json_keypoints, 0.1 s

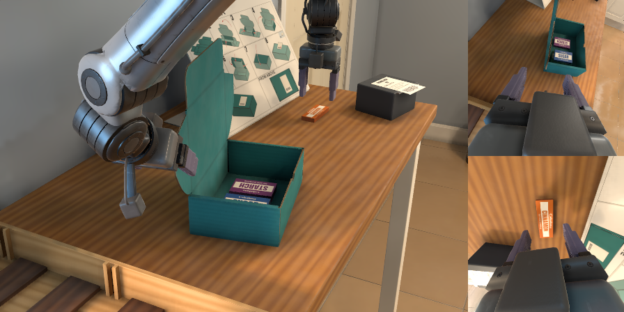R 286 -506 909, 0 0 -100, 98 -21 0, 67. L 478 205 1039, -6 -79 -61, -100 7 0, 76. Base. Camera 220 1016 1457, 17 -89 -43, -98 -18 0
{"right": {"points": [285.9, -506.1, 1029.3, 243.3, -496.6, 909.3, 328.6, -514.7, 909.3]}, "left": {"points": [484.8, 299.5, 1112.9, 430.0, 208.7, 1039.1, 525.5, 201.6, 1039.2]}, "base": [0.0, 0.0, 0.000]}

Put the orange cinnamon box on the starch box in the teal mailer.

{"right": {"points": [285.1, -507.3, 1023.3, 242.8, -496.6, 903.4, 327.6, -517.0, 903.3]}, "left": {"points": [484.9, 299.4, 1112.9, 430.1, 208.6, 1039.1, 525.6, 201.4, 1039.2]}, "base": [0.0, 0.1, 0.000]}
